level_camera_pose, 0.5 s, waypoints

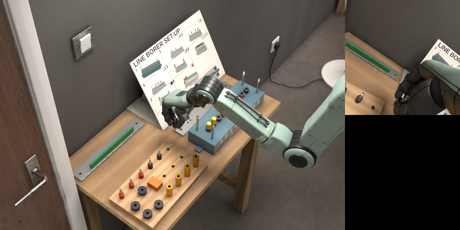R 6 1272 1145, 0 100 1, -72 -1 69, 8, tips 20 42 148, 31 70 150, 8 69 150, -13 52 68. Base. Camera 1426, 0 73 68, 100 0 0
R501818536500600501428499569008t500500500i500500500m500500500r500500500 B500500500

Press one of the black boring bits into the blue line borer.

R526810550500600500428500569000t501514495i499493498m500492496
